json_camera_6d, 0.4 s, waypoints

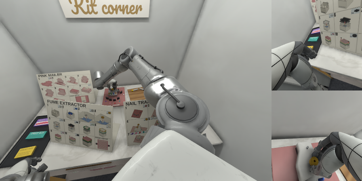R -232 -17 914, 0 75 67, 64 -51 58, 22, tips 15 27 134, 26 67 135, 6 65 134, -11 47 60. L -412 355 392, 0 75 66, 80 40 -45, 104, tips 9 10 133, 25 -112 135, 6 -113 135, -11 -113 131. Base. Head -53 41. Camera 659, 0 -75 -66
{"right": {"position": [-0.232, -0.017, 0.914], "rotation": [-0.770, -0.427, 0.474, 0.638, -0.510, 0.577], "gripper": 0.022, "thumb": [0.015, 0.027, 0.134], "index": [0.026, 0.067, 0.135], "middle": [0.006, 0.065, 0.134], "ring": [-0.011, 0.047, 0.060]}, "left": {"position": [-0.412, 0.355, 0.392], "rotation": [0.607, -0.524, 0.598, 0.795, 0.402, -0.455], "gripper": 0.104, "thumb": [0.009, 0.010, 0.133], "index": [0.025, -0.112, 0.135], "middle": [0.006, -0.113, 0.135], "ring": [-0.011, -0.113, 0.131]}, "base": [0.000, 0.000, 0.000], "head": [-0.919, 0.720]}

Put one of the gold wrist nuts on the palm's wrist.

{"right": {"position": [-0.232, -0.017, 0.914], "rotation": [-0.771, -0.427, 0.473, 0.637, -0.511, 0.577], "gripper": 0.034, "thumb": [0.014, 0.023, 0.133], "index": [0.026, 0.073, 0.135], "middle": [0.006, 0.074, 0.135], "ring": [-0.011, 0.046, 0.066]}, "left": {"position": [-0.412, 0.355, 0.392], "rotation": [0.607, -0.524, 0.598, 0.795, 0.401, -0.455], "gripper": 0.104, "thumb": [0.009, 0.010, 0.133], "index": [0.025, -0.112, 0.135], "middle": [0.006, -0.113, 0.135], "ring": [-0.011, -0.113, 0.131]}, "base": [0.000, 0.000, 0.000], "head": [-0.917, 0.721]}
